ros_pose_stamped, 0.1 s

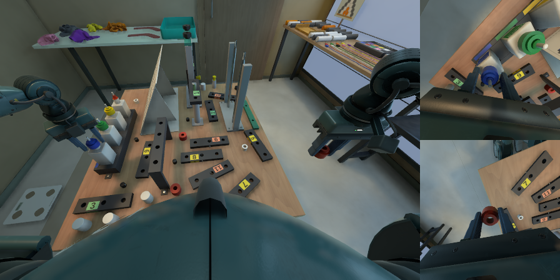R 336 -300 231, 1 0 -100, -1 100 0, 35. L 429 418 146, 1 0 -100, 67 -74 1, 46. Base. Head 0 50. Camera 106 0 548, 64 0 -77, 0 -100 0
right_pose: {position: {x: 0.3355, y: -0.2999, z: 0.2305}, orientation: {x: -0.004, y: 1.000, z: 0.002, w: 0.003}}
right_gripper: {position: 0.0350}
left_pose: {position: {x: 0.4292, y: 0.4184, z: 0.1459}, orientation: {x: 0.933, y: 0.359, z: 0.005, w: 0.004}}
left_gripper: {position: 0.0462}
base: {forward: 0.0000, left: 0.0000, turn_left: 0.000}
head: {pan: 0.001, tilt: 0.873}

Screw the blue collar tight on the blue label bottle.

right_gripper: {position: 0.0000}
left_pose: {position: {x: 0.4288, y: 0.4180, z: 0.1466}, orientation: {x: 0.821, y: 0.571, z: 0.004, w: 0.008}}
base: {forward: -0.0001, left: -0.0001, turn_left: 0.000}
head: {pan: 0.001, tilt: 0.872}
